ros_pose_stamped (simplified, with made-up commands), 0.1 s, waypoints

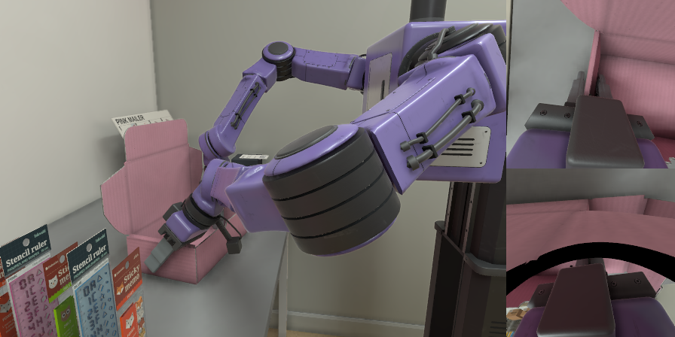R 473 -76 15, 1 0 -100, -10 -100 0, 6. L 534 163 34, 65 -1 -76, -20 -97 -16, 25. Base. Camera 267 735 358, 14 -96 -23, -99 -14 -1
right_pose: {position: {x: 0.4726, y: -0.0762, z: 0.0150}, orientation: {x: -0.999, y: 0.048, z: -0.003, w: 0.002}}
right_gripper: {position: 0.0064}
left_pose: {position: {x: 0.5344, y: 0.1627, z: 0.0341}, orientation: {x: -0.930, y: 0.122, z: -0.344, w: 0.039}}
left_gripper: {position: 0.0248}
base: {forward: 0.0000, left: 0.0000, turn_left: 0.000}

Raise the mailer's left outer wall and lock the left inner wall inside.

right_pose: {position: {x: 0.4741, y: -0.0781, z: 0.0049}, orientation: {x: -0.999, y: 0.044, z: 0.001, w: 0.002}}
right_gripper: {position: 0.0001}
left_pose: {position: {x: 0.5430, y: 0.1607, z: 0.0083}, orientation: {x: -0.931, y: 0.104, z: -0.349, w: -0.005}}
left_gripper: {position: 0.0216}
base: {forward: -0.0001, left: 0.0000, turn_left: -0.001}
